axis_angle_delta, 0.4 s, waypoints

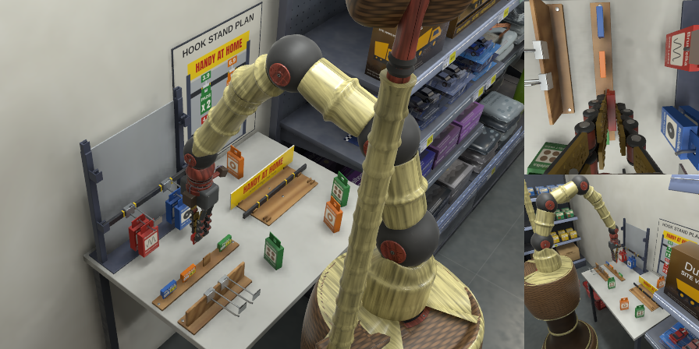R 540 204 154, 3 1 -100, 95 32 3, 10. Camera -554 788 1447, 61 -44 -66, -54 -84 6

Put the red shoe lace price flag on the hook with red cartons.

position: 2.0 8.6 11.0; rotation: 0.46 -0.89 0.00 2.6; gripper: 0.9
